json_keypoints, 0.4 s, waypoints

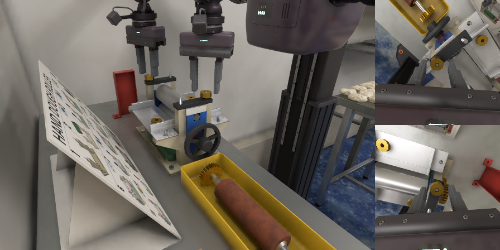R 472 -125 209, 0 0 -100, 36 -93 0, 42. L 404 75 208, 0 0 -100, 68 -73 0, 42. Base. Camera 696 527 391, -42 -78 -47, -88 48 -1
{"right": {"points": [472.2, -125.0, 328.6, 461.0, -96.0, 208.7, 483.3, -153.6, 208.5]}, "left": {"points": [404.0, 75.2, 328.1, 424.9, 52.7, 208.1, 382.8, 97.8, 208.2]}, "base": [0.0, 0.0, 0.000]}

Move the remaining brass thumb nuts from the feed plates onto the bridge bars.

{"right": {"points": [463.6, -120.7, 350.4, 450.3, -92.5, 230.5, 476.5, -148.4, 230.3]}, "left": {"points": [414.5, 70.5, 356.9, 441.2, 55.4, 236.8, 387.5, 85.8, 236.9]}, "base": [0.0, -0.1, 0.000]}
